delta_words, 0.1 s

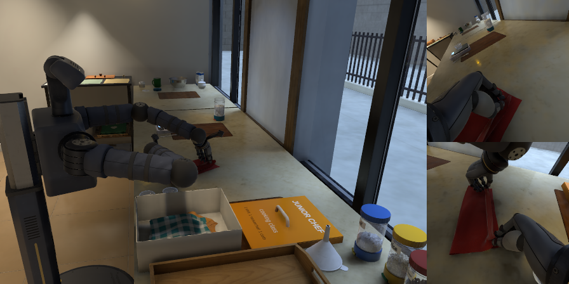R -177 675 1339, -20 88 44, 96 9 26, 0, tips 15 43 126, 23 53 126, 4 49 127, -13 47 122, -28 48 109. L -8 674 1524, 25 96 11, 10 9 -99, 0, tips 15 -33 123, 22 -46 124, 4 -44 124, -13 -47 122, -28 -48 110. Base. Camera 707, 1 35 94, 100 -1 0

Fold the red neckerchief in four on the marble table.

R right 1 near 1t501519494i498486495m500494497r500500500l500500500 L right 2 near 1 tipaway 0t501490497i499507497m500502499r500500500l500500500 B500500500
